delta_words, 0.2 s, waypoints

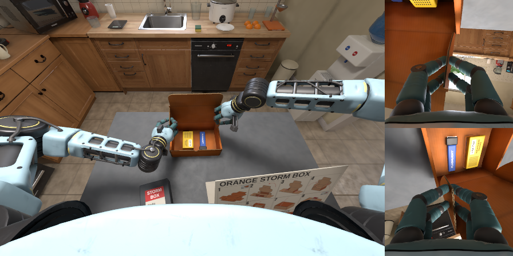R 125 470 349, -28 93 26, -96 -29 3, 0, tips 19 -6 129, 19 7 131, -19 8 131, -19 -5 130. L -103 486 337, 15 41 90, -99 10 12, 0, tips 18 6 130, 19 -7 131, -19 -8 130, -19 4 130. Base. Head 0 57. Camera 663, 0 84 54, 100 0 0

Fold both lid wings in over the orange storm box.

R left 2 down 15 near 23 tipaway 12 cw 1 tipleft 1 open 1t500517491i500471481m500470480r500527482 L right 4 down 17 near 21 tipaway 13t500481488i500529481m500528481r500471480 B500500500
